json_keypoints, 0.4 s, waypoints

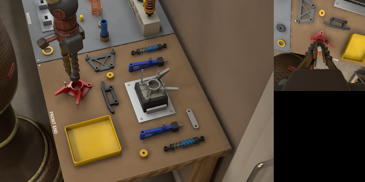R 430 -12 115, 1 -1 -100, 67 -74 1, 14. Camera 738 -822 1191, -7 57 -82, 99 15 2
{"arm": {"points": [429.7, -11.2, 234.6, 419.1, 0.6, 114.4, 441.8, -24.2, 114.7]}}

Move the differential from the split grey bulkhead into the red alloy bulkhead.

{"arm": {"points": [430.5, -11.9, 227.6, 421.8, -2.2, 107.5, 440.7, -22.9, 107.8]}}
